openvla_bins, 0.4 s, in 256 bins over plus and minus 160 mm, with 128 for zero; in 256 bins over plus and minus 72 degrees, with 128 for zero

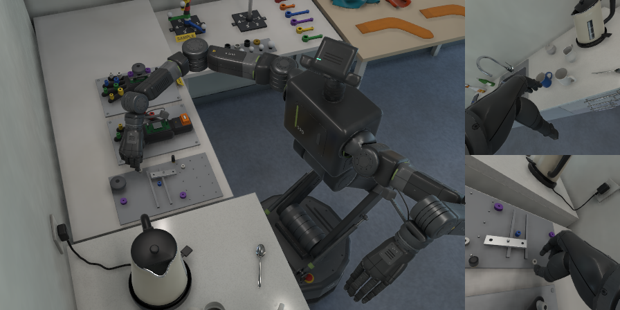R -327 33 1683, -4 66 75, -8 75 -66, 13, tips 15 27 125, 15 66 125, 6 44 72, -10 39 64, -21 38 58. L 319 284 1132, -4 62 79, 83 -42 37, 96, tips 15 12 123, 21 -106 124, 4 -106 125, -13 -107 122, -28 -104 102. Base. Camera 2250, 4 -62 -78

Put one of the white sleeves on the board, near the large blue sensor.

128 135 134 128 128 128 34 128 128 128 128 128 128 128 128 129 128 129 129 128 129 129 128 128 128 128 128 128 255 128 128 128 128 128 128 128 128 128 128 128 128 128 128 128 128 128 128
